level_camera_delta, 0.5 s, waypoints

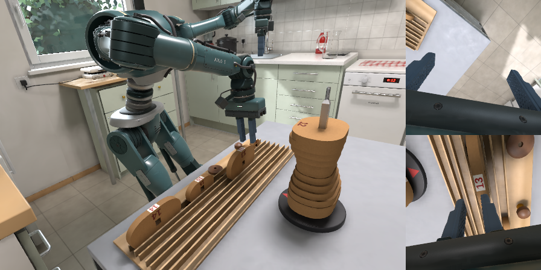R 114 302 620, 9 99 -7, -77 11 63, 24. L 238 91 1002, 0 100 0, 28 0 96, 110. Base. Camera 433, -3 41 91, 100 8 0

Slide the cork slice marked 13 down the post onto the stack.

R493506508508500510500 L500499500
